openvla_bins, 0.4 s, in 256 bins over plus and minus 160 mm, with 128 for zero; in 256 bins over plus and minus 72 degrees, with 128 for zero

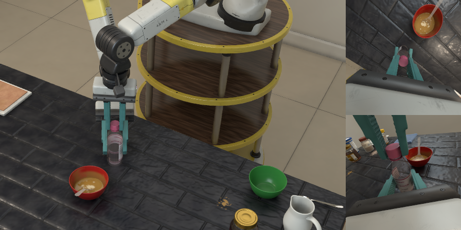R -164 97 1636, 4 90 -43, -100 0 -10, 44. L -159 26 1587, -6 78 63, -100 -6 -2, 26. Camera 1164, 6 -78 -62

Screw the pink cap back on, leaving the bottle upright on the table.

128 128 128 128 128 128 139 128 128 128 128 128 128 101
